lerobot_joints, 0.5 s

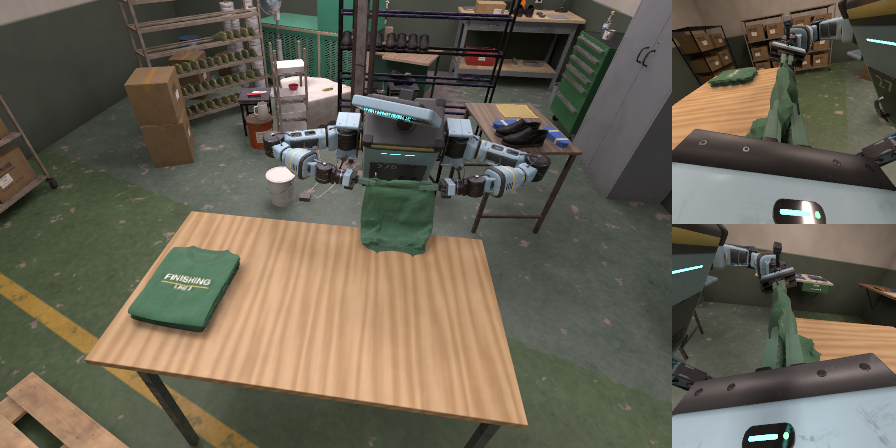R joints 116 79 -91 140 -11 25 -107, 358 -111 220, 7 99 -9, 94 -3 35, 6. L joints 114 74 -89 139 -15 23 -105, 360 90 217, 3 -99 -10, -93 1 -36, 8. Torso joints 339. Base. Camera 1595 -114 1045, -75 -9 -65, -13 99 1
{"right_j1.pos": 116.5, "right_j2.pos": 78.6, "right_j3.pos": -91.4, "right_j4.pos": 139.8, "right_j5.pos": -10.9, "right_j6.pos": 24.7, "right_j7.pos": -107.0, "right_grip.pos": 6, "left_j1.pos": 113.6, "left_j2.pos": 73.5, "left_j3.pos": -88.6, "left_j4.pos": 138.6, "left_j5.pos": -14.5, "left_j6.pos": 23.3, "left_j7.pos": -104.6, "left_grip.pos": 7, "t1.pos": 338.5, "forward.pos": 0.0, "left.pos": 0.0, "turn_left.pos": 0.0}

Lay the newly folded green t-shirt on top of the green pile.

{"right_j1.pos": 123.7, "right_j2.pos": 80.5, "right_j3.pos": -85.1, "right_j4.pos": 140.8, "right_j5.pos": -4.3, "right_j6.pos": 24.6, "right_j7.pos": -89.1, "right_grip.pos": 4, "left_j1.pos": 123.2, "left_j2.pos": 73.5, "left_j3.pos": -85.3, "left_j4.pos": 140.0, "left_j5.pos": -5.9, "left_j6.pos": 21.0, "left_j7.pos": -88.9, "left_grip.pos": 6, "t1.pos": 339.9, "forward.pos": 0.0, "left.pos": 0.0, "turn_left.pos": 0.0}
